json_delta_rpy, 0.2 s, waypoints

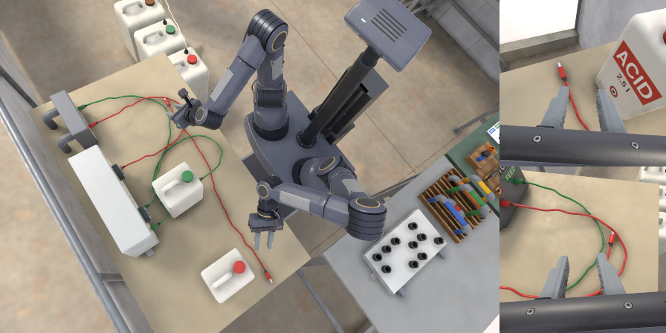R 407 -337 186, 21 -70 -68, -96 -28 0, 34. L 413 247 141, 42 61 -67, 87 -49 10, 34. Base. Camera 650 204 1238, -31 -19 -93, -80 58 15

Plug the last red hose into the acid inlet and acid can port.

{"right": {"position": {"x": -16.0, "y": -40.8, "z": -34.7}, "rotation": {"roll": 0.0, "pitch": 0.1, "yaw": -9.5}}, "left": {"position": {"x": 3.2, "y": 25.2, "z": -13.6}, "rotation": {"roll": 0.9, "pitch": 2.6, "yaw": 7.0}}, "base": {"forward": 0.1, "left": 0.1, "turn_left": 0.0}}
